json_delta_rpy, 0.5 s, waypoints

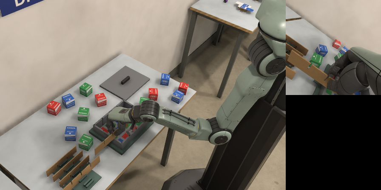R 472 -336 130, 5 -8 -100, 27 -96 9, 0, tips 20 48 148, 30 65 150, 8 65 149, -14 52 67. Base. Camera 987 362 1189, -50 -53 -69, -78 62 9

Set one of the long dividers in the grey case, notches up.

{"arm": {"position": {"x": -103.5, "y": -49.3, "z": -2.2}, "rotation": {"roll": 0.1, "pitch": -0.2, "yaw": 0.0}, "thumb": {"thumb_x": 1.8, "thumb_y": 14.5, "thumb_z": -5.1}, "index": {"index_x": -1.7, "index_y": -6.8, "index_z": -2.0}, "middle": {"middle_x": -1.2, "middle_y": -6.4, "middle_z": -2.8}, "ring": {"ring_x": -0.4, "ring_y": 0.7, "ring_z": -0.2}}}
